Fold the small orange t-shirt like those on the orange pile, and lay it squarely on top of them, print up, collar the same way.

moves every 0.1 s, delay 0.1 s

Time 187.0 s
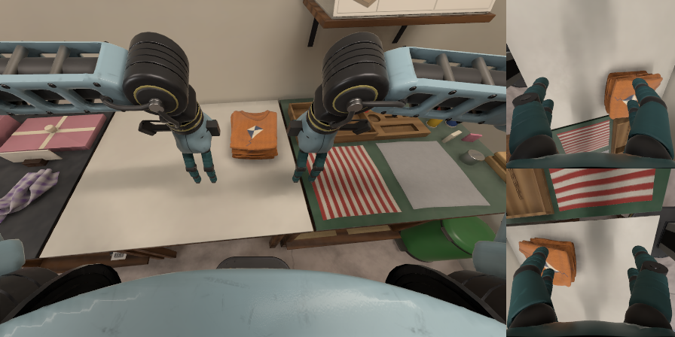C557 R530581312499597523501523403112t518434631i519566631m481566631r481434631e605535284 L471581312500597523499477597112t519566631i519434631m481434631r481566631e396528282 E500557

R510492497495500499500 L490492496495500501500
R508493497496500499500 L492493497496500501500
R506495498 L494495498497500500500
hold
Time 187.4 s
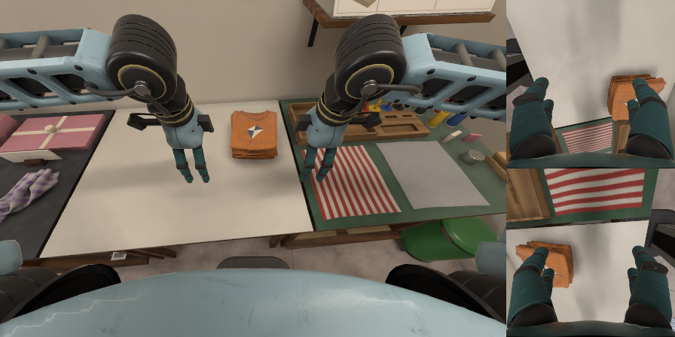C557 R533579311500598518501518402112t518434631i519566631m481566631r481434631e606534282 L468579311500598518499482598112t519566631i519434631m481434631r481566631e395528281 E500557

hold
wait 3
L500500498
hold
hold
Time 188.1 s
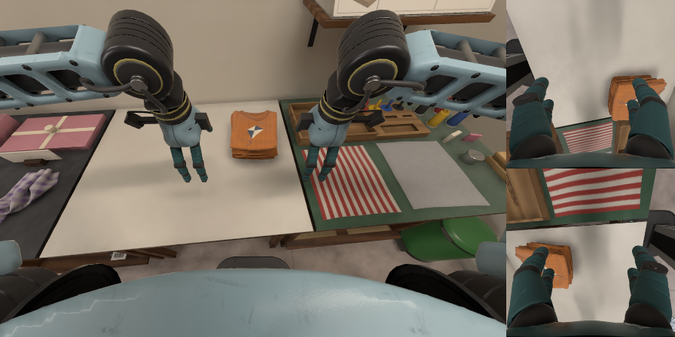C557 R534579311500598518501518402112t518434631i519566631m481566631r481434631e607534282 L468579311500598517499483598112t519566631i519434631m481434631r481566631e394528281 E500557

hold
hold
hold
hold
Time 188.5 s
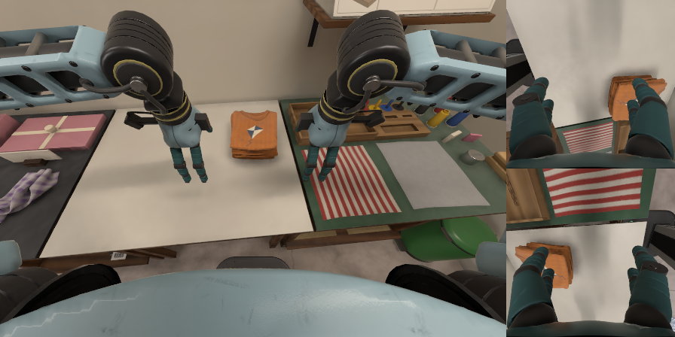C557 R534579311500598518501518402112t518434631i519566631m481566631r481434631e607534282 L468579311500598517499483598112t519566631i519434631m481434631r481566631e394528281 E500557

hold
hold
hold
hold
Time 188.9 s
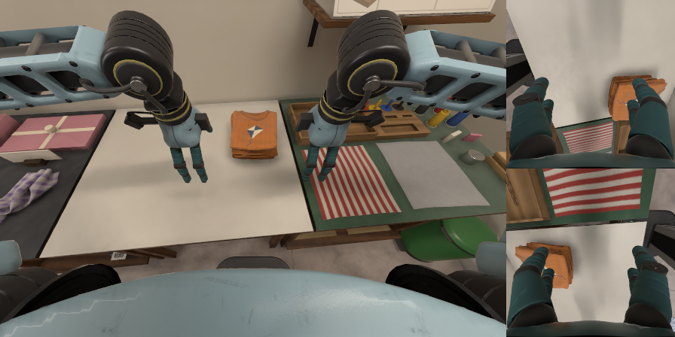C557 R534579311500598518501518402112t518434631i519566631m481566631r481434631e607534282 L468579311500598517499483598112t519566631i519434631m481434631r481566631e394528281 E500557

done
